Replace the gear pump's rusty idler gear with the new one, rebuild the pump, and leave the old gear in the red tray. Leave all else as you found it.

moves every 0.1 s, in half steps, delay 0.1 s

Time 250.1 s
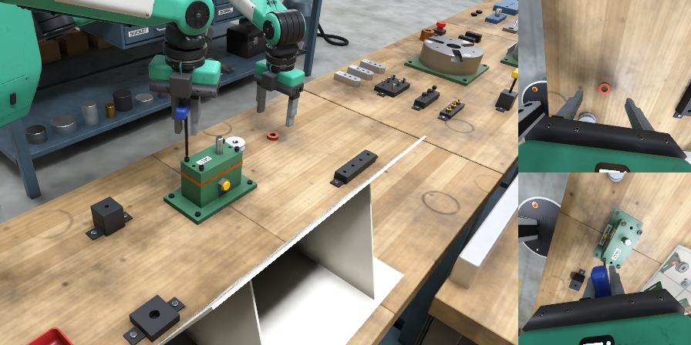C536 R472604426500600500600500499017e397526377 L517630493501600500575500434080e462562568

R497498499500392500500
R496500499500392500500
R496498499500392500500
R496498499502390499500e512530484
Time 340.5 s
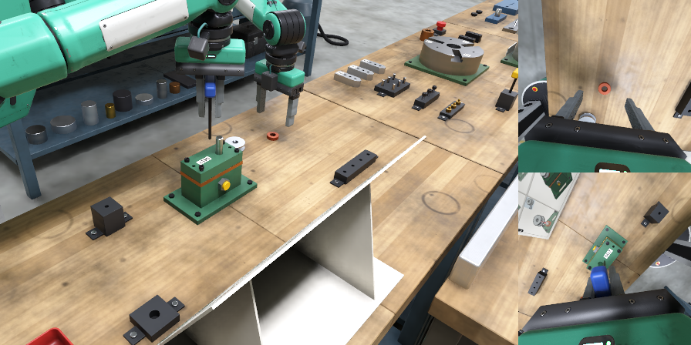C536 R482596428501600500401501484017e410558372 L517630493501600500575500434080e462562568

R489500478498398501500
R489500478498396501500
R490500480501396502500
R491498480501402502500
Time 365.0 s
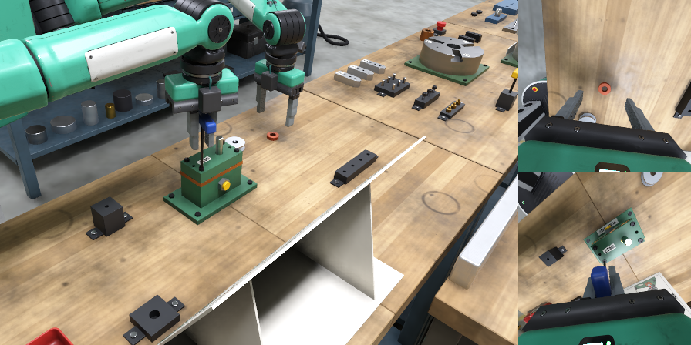C536 R480607420500600500594500535017e407561362 L517630493501600500575500434080e462562568

R497500499498592501500
R497500499500570500500
R497492499500540500500
R497486499500510500500
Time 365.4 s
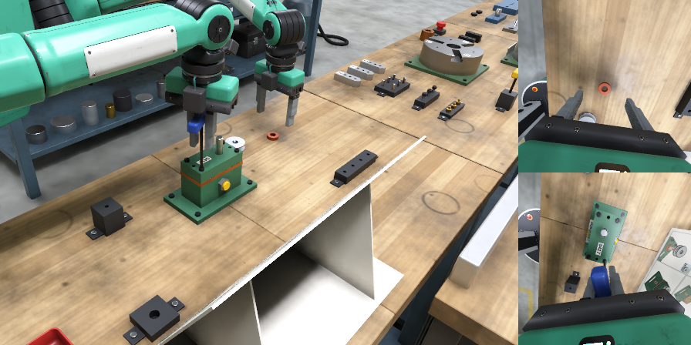C536 R480607420500600500595500469017e407559363 L517630493501600500575500434080e462562568

R497484499500476500500
R496490499499446498500
R496494499499418498500
R497498499500400500500
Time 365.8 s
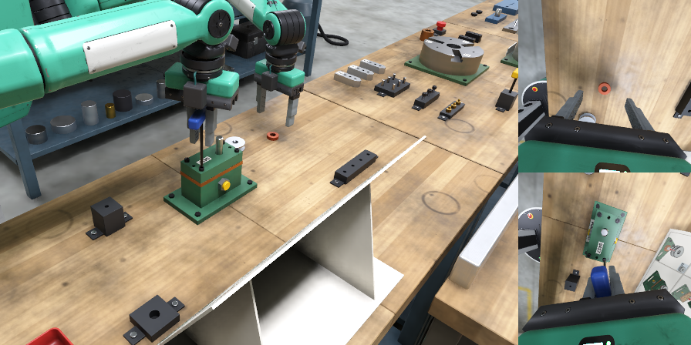C536 R480605419500600500598500482017e406558363 L517630493501600500575500434080e462562568

R497498499500392500500
R498498501500390500500
R497498499500390500500
R497498499500390500500
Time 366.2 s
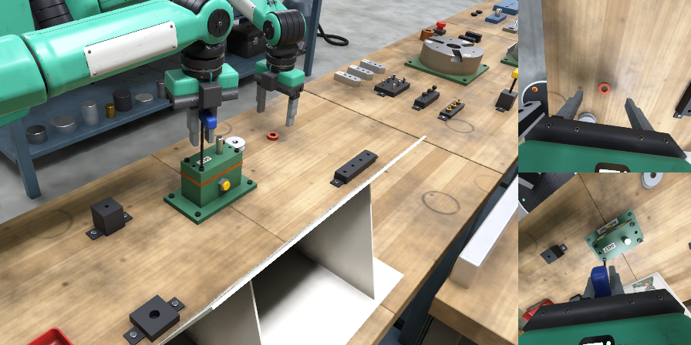C536 R480605419500600499583500555017e407560363 L517630493501600500575500434080e462562568

R496498499500390500500
R496498499502390499500
R498498501502390499500
R498496501500392500500
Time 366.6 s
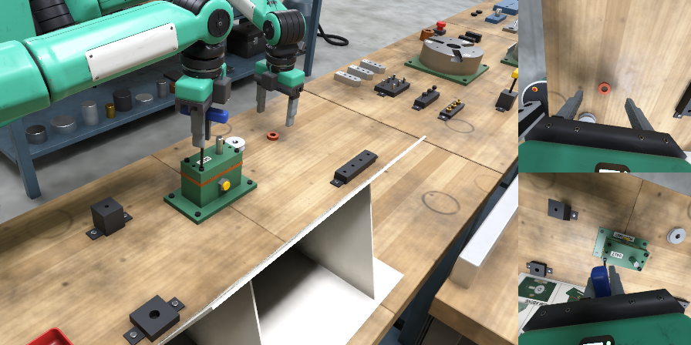C536 R480605419500600499517501599017e407563362 L517630493501600500575500434080e462562568

R498498501500390500500
R496498499500388500500
R495498497500390500500
R497496499500390500500
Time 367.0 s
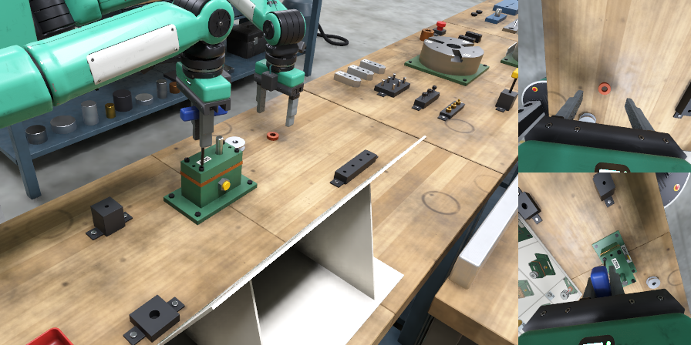C536 R480605420500600499440501580017e408565363 L517630493501600500575500434080e462562568

R498498501502390499500
R496498501502392499500
R496498499500392500500
R497498499500390500500
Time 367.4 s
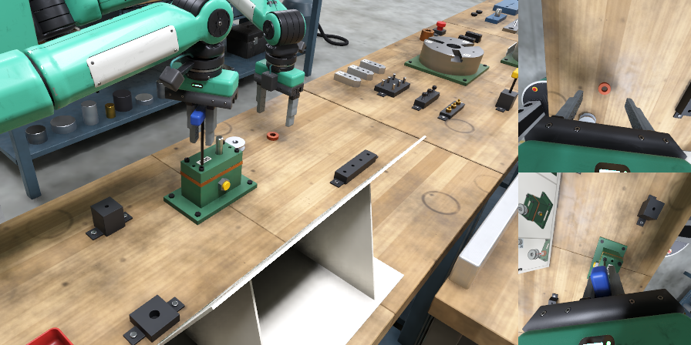C536 R480605420501600500401501512017e408566362 L517630493501600500575500434080e462562568

R497498499500390500500
R496498499500390500500
R496498499500390500500
R497498499500390500500
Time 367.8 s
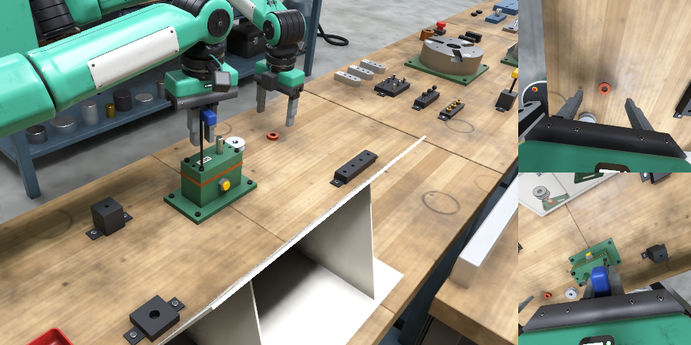C536 R480605420500600500423500437017e408568362 L517630493501600500575500434080e462562568

R497498499500390500500
R496498499500394500500
R496500499500410500500
R497502499500428500500
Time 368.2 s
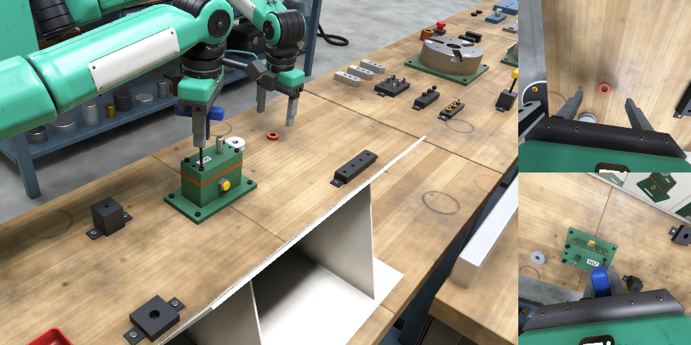C536 R480605420500600500492500400017e409569362 L517630493501600500575500434080e462562568

R497504499500458500500
R497506499
R497506499
R496506499
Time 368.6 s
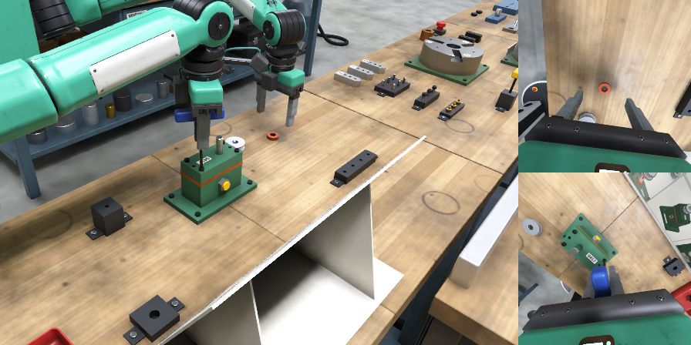C536 R480606419500600500526500403017e409570362 L517630493501600500575500434080e462562568

hold
hold
R497500499500526500500
R497500499500554500500
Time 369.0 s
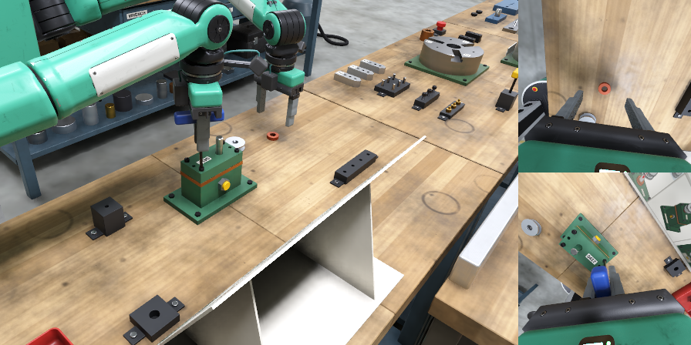C536 R480607419500600500526500403017e409570362 L517630493501600500575500434080e462562568

R497500499500580500500
R498500501500596500500
R498500501500604500500
R498500501499606498500
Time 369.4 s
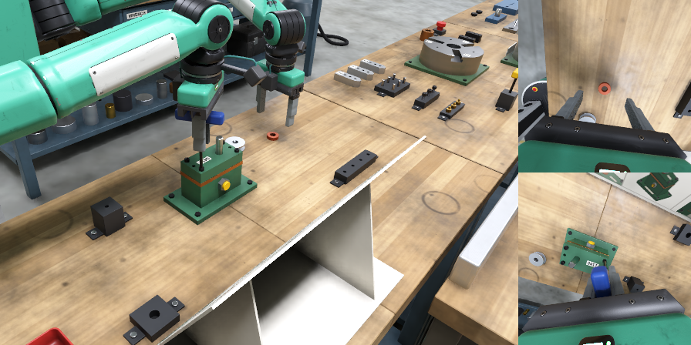C536 R480607419500600500472500404017e409569362 L517630493501600500575500434080e462562568

R497500499499606498500
R497500499500606500500
R497500499502604499500
R497500499499606498500
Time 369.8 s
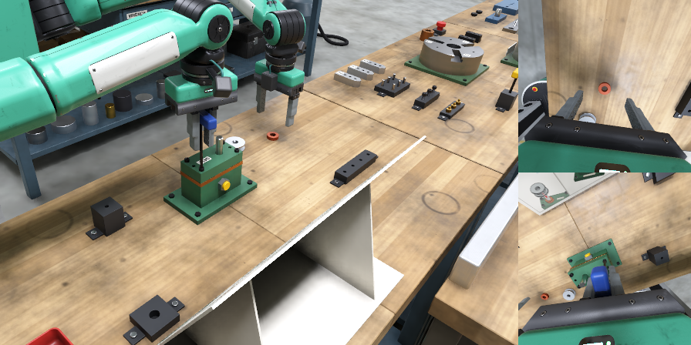C536 R480607420500600499412500452017e409568362 L517630493501600500575500434080e462562568

R497500499499606498500
R497500499500606500500
R497500499500606500500
R497500499499604498500
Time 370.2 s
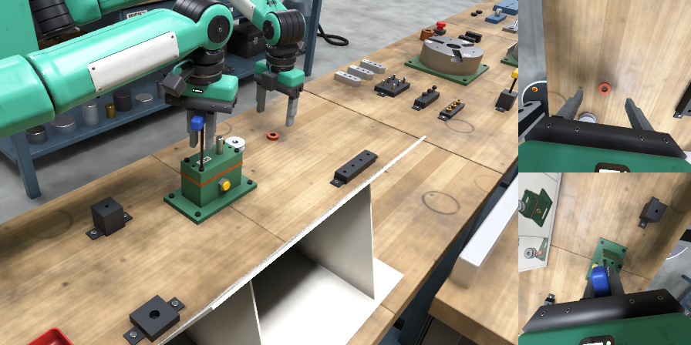C536 R480607419500600500404500528017e408567362 L517630493501600500575500434080e462562568

R497500499499604498500
R497500499499606498500
R497500499500608500500
R497500499500606500500
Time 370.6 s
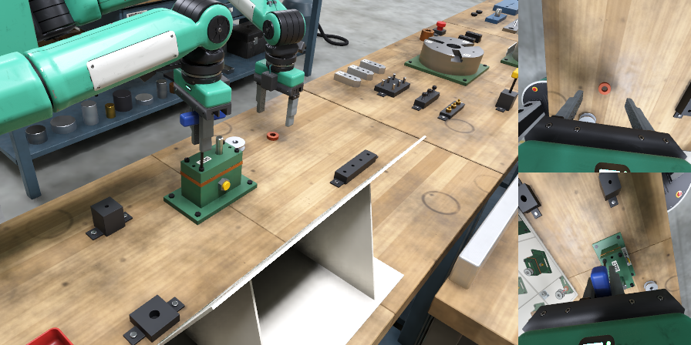C536 R480607419500600500451500587017e408566362 L517630493501600500575500434080e462562568

R497500499499606498500
R497500499497606499500
R497500499500604500500
R497500499500604500500
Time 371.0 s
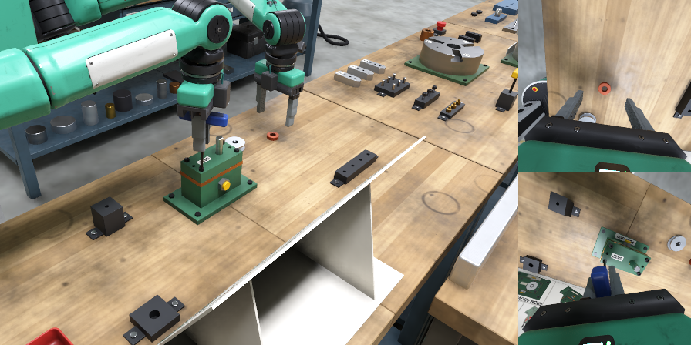C536 R480607420500600499527500596017e408564362 L517630493501600500575500434080e462562568

R497500499499604498500
R497500499497606499500
R497500499500606500500
R497500499500604500500
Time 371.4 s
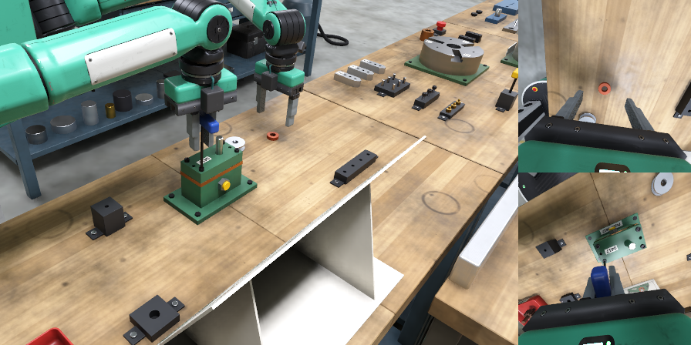C536 R480607420500600499587500550017e407562362 L517630493501600500575500434080e462562568

R497500499500590500500
R497500499500570500500
R497500497500540500500
R497500497500516500500
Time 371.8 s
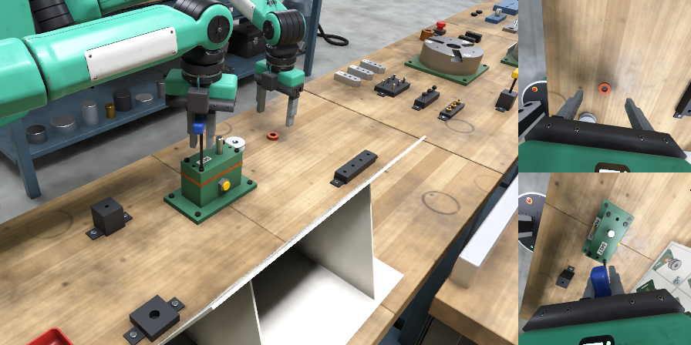C536 R480607420500600499599500488017e407561362 L517630493501600500575500434080e462562568

hold
hold
R497500497500488500500
R497498497500474500500
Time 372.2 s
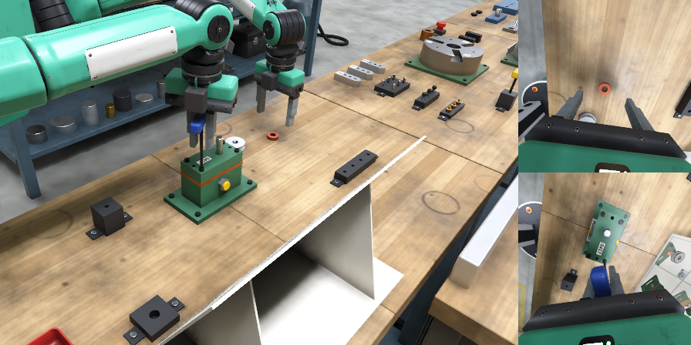C536 R480607420500600499598500482017e407560362 L517630493501600500575500434080e462562568

R497490499500476500500
R497482499500482500500
R497474499500476500500
R496470499500462500500
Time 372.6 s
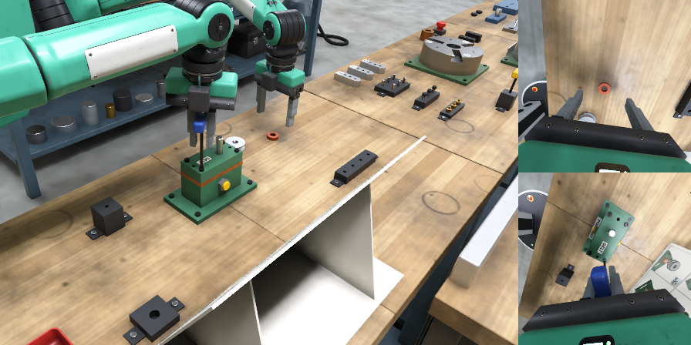C536 R480605419500600499600500497017e407560363 L517630493501600500575500434080e462562568

R496460499499440498500
R493452498499420498500
R472464492500406500500
R448484483500402500500
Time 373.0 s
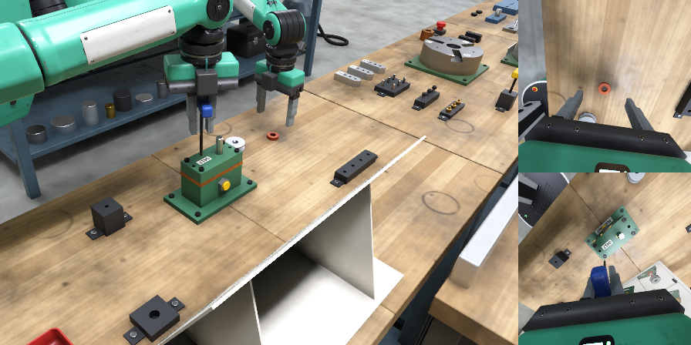C536 R479598419501600499592500539017e406557363 L517630493501600500575500434080e462562568

R431500474502400499500
R421510470501400502500
R416514472501400502500
R416514474501400502500
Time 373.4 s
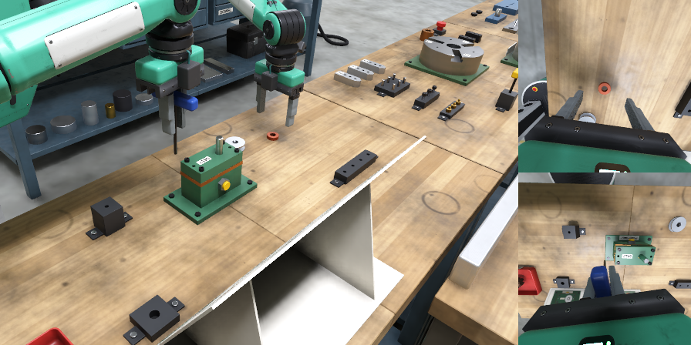C536 R466597415501600499542500591017e400560352 L517630493501600500575500434080e462562568

R418516472501398502500e455506443
R419522471499400503500e451500444
R425534469500404500500e456520449
R436546470501412502500
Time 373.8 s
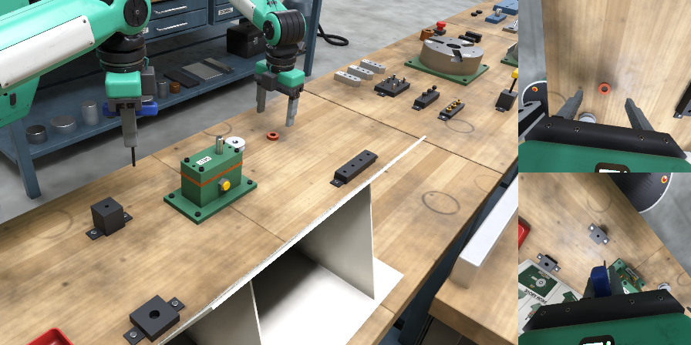C536 R450601409501600499470501595017e391561339 L517630493501600500575500434080e462562568

R454544475501434502500
R472532484500458500500
R484516495500478500500
hold
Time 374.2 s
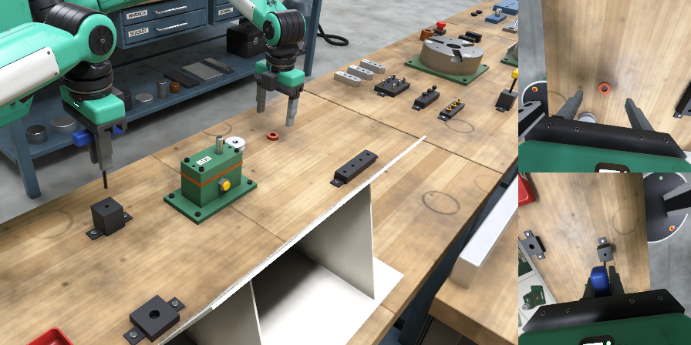C536 R440610404501600500428501569017e384569331 L517630493501600500575500434080e462562568

hold
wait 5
R497498499
R497500499
R497512499502500499500
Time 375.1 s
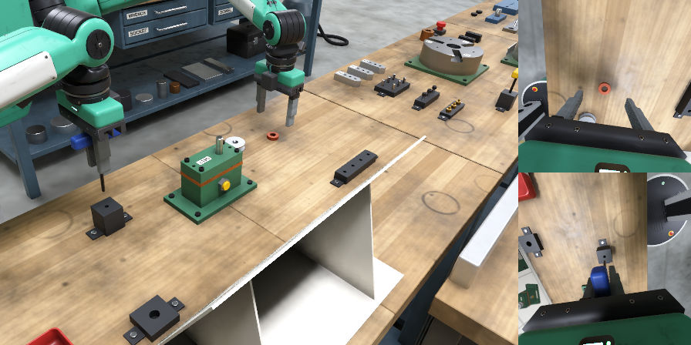C536 R439611404501600499425501566017e384569331 L517630493501600500575500434080e462562568

R497524499503500497500
R497532497503500497500
R495532497503500497500
R496526499
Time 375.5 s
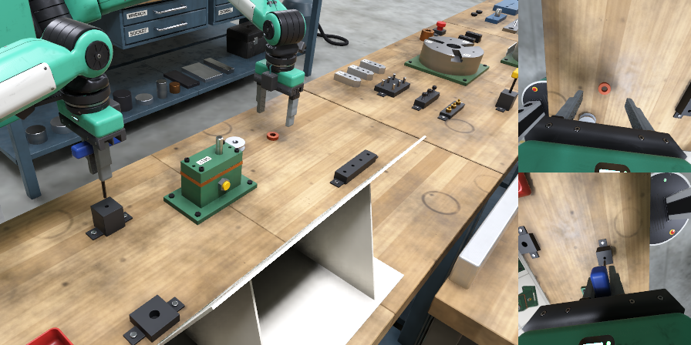C536 R439615404502600501425501566017e383572330 L517630493501600500575500434080e462562568

R496522499
R497524499
R497530499
R497534499
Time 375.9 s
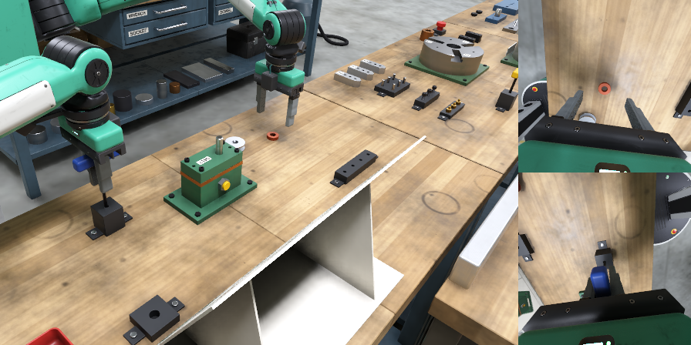C536 R439621404503600502425501566017e382576329 L517630493501600500575500434080e462562568

R497534499
R497528499
R498520501
hold
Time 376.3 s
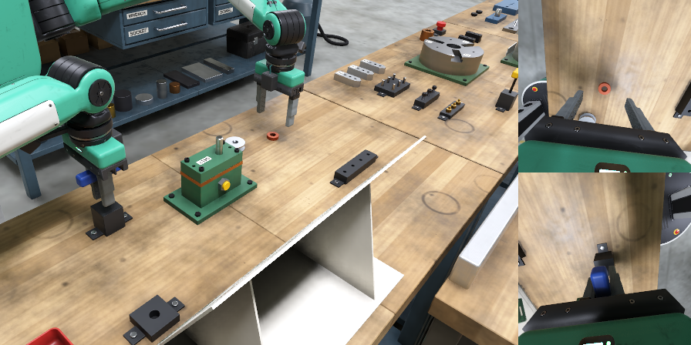C536 R439628404503600502425501566017e382580329 L517630493501600500575500434080e462562568

hold
R496498499
hold
R497498499500500500528 L497496499500500500470
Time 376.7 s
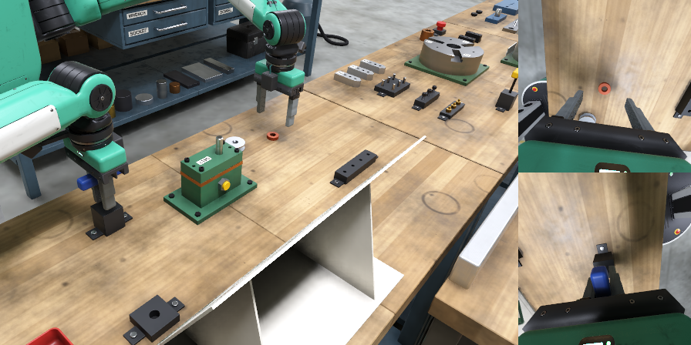C536 R439630404503600502425501566017e382581329 L517630493501600500575500434080e462562568

hold
hold
L496498501
L496500501
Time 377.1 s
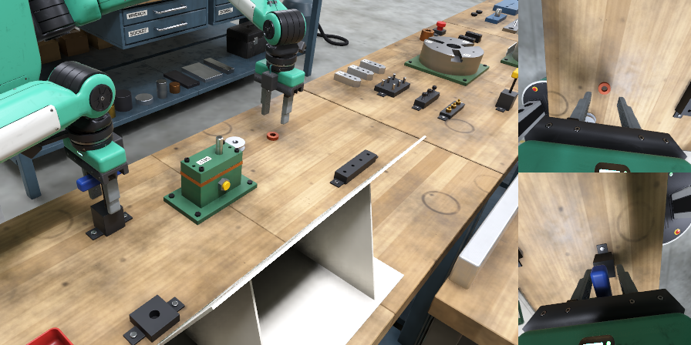C536 R439630404503600502425501566045e382580329 L517630493500600500575500434050e462562568

R497484499 L497512499
R497468499 L497528499
R497446499 L498542501
R498428501 L498550501
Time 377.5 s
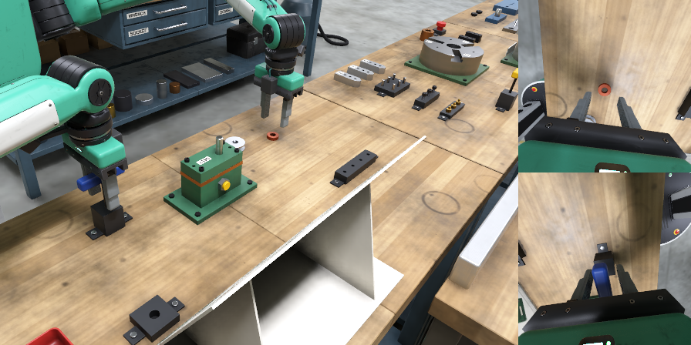C536 R439627404503600502425501566045e382579329 L517633493500600500575500434050e463563568

R498418501 L497544499e508510491
R497418499 L497530499
R497416499 L496514499
R497414499
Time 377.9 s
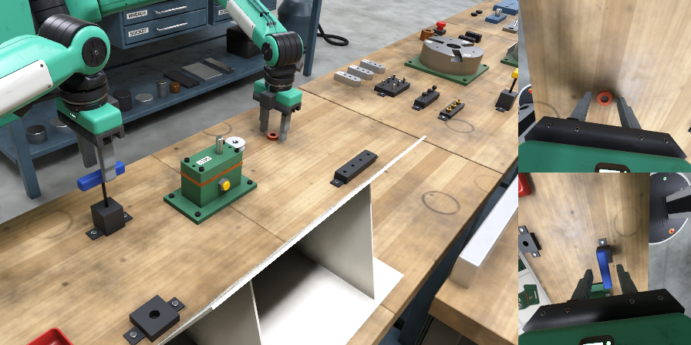C536 R439611404503600502425501566045e383571330 L517643493500600500575500434050e464565567

R498418501e499452511 L498496501
R496422499e493442511
R496438499e488440510
R497456499e492458507
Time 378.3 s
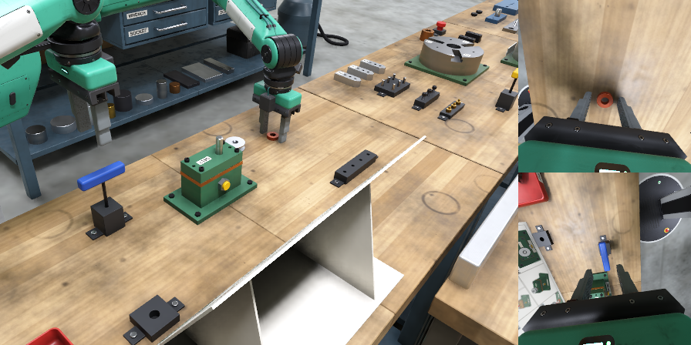C536 R439593404503600502425501566045e382560332 L517644493500600500575500434050e464566567

R497476499e497482505
hold
hold
hold
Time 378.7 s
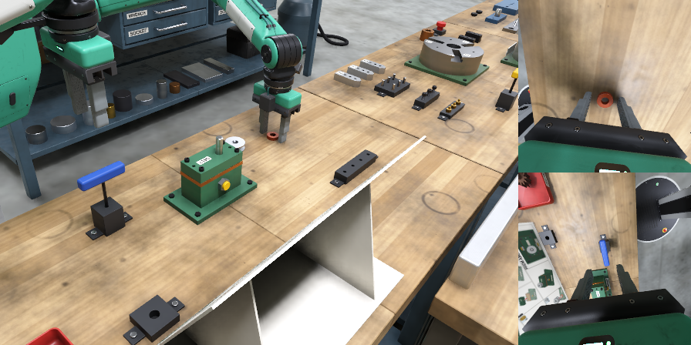C536 R439587404503600502425501566045e381554333 L517644493500600500575500434050e464566567

L497498499500500500460
L497498499500500500460
L497498499500500500462
hold
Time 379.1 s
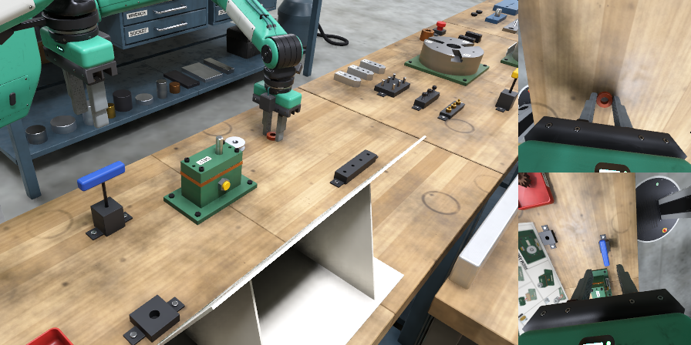C536 R439587404503600502425501566045e381554333 L517644493500600500575500434029e464566567

L498496501
L498482501
L497466499
L494444495
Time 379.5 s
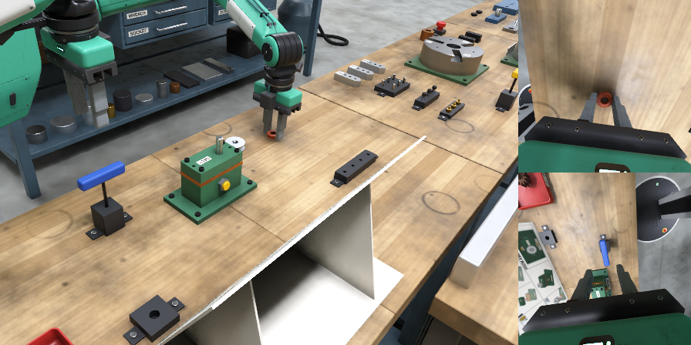C536 R439587404503600502425501566045e381554333 L517641493500600500575500434029e464566567

L493428490e496470495
L481428468
L471436442
L463448424
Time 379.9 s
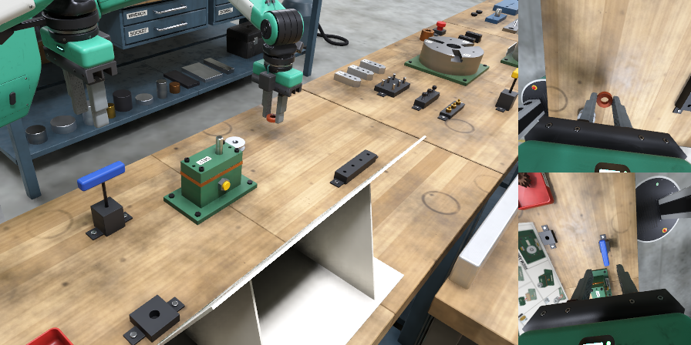C536 R439587404503600502425501566045e381554333 L514628488500600500575500434029e463561566

L460454414e518470446
L458460413e519468440
L456460413e518472438
L456460413e517472434
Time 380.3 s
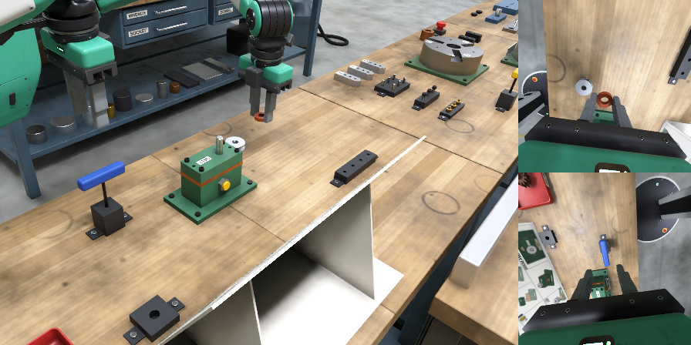C536 R439587404503600502425501566045e381554333 L506619470500600500575500434029e466554556

L458460413e514470431
L457460411e511472429
L454464414e509474428
L449476418e507478431
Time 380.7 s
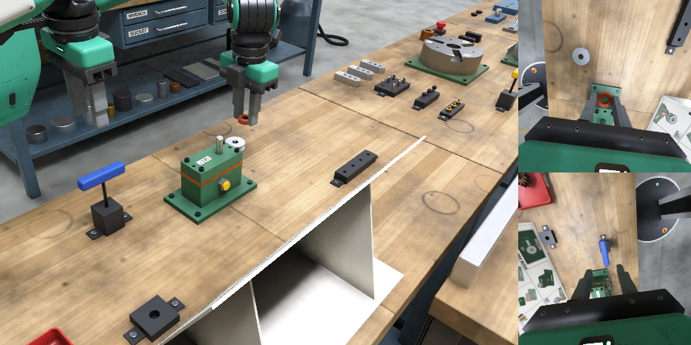C536 R439587404503600502425501566045e381553333 L498611452500600500575500434029e469548542

L447488427e505484436
L455496445
L470498465
L482500483
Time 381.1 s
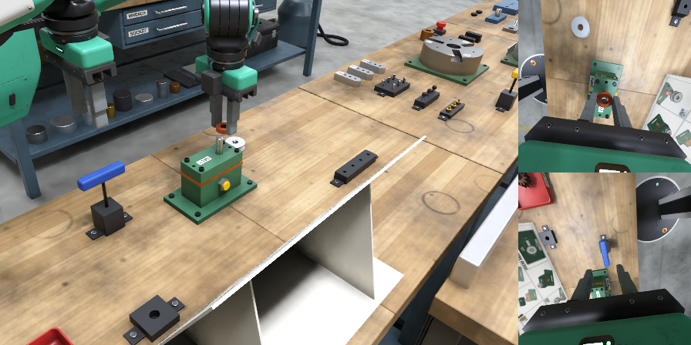C536 R439587403503600502425501566045e381554333 L488608438501600500575500434029e469544529

hold
L498498501
hold
hold
